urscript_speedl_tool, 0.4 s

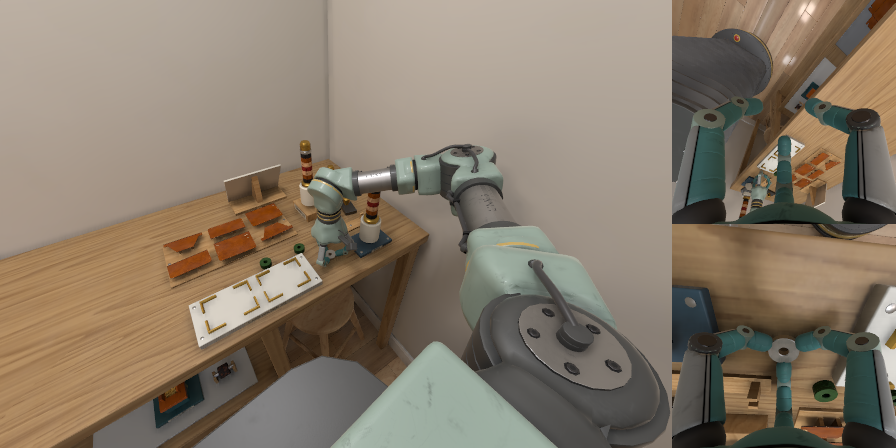R -16 558 482, 0 100 1, -99 0 -15, 28, tips 0 -23 131, 19 11 131, -19 11 131. L -378 255 -63, 0 100 0, -99 0 -15, 55, tips 0 36 146, 31 -18 146, -31 -17 146. Base. Head -39 42. Camera 556, 0 67 74, 100 0 0

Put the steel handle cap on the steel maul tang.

speedl(in_tool([-0.006, -0.013, -0.193, -0.02, 0.01, -0.38]), a=5) # right
rq_move(231) # right
set_thumb([0.000, 0.000, 0.000]) # right
set_index([0.000, 0.000, 0.000]) # right
set_middle([0.000, 0.000, 0.000]) # right
speedl(in_tool([0.000, 0.000, 0.000, 0.00, 0.00, 0.00]), a=5) # left
rq_move(156) # left
set_thumb([0.000, 0.000, 0.000]) # left
set_index([0.000, 0.000, 0.000]) # left
set_middle([0.000, 0.000, 0.000]) # left
set_base([0.000, 0.000, 0.000])
set_head([0.00, 0.00])
